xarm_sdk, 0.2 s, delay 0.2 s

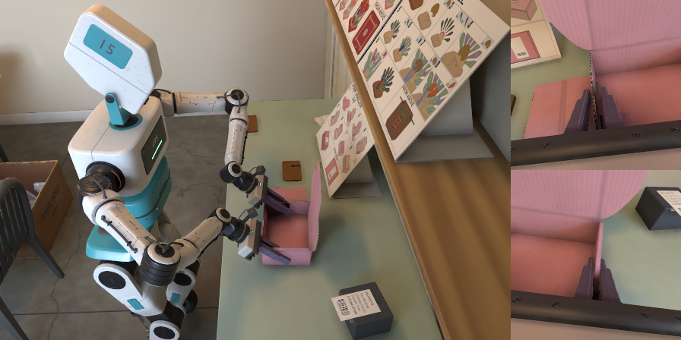R 565 -150 30, 77 5 -64, 7 -100 0, 9. L 556 75 28, 75 5 -66, 7 -100 0, 21. Base. Camera 671 -1124 1171, -15 77 -62, 99 14 -6
right.set_servo_cartesian([564.7, -150.1, 29.6, -179.7, -50.3, 3.6])
right.set_gripper_position(57)
left.set_servo_cartesian([555.6, 75.3, 28.1, -179.8, -48.7, 3.8])
left.set_gripper_position(142)
base.move(0.0, 0.0, 0.0)

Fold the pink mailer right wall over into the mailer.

right.set_servo_cartesian([563.4, -151.8, 11.8, -180.0, -50.0, 3.2])
right.set_gripper_position(34)
left.set_servo_cartesian([531.2, 63.1, 99.0, -181.5, -40.8, 4.8])
left.set_gripper_position(135)
base.move(0.1, 0.2, 0.0)
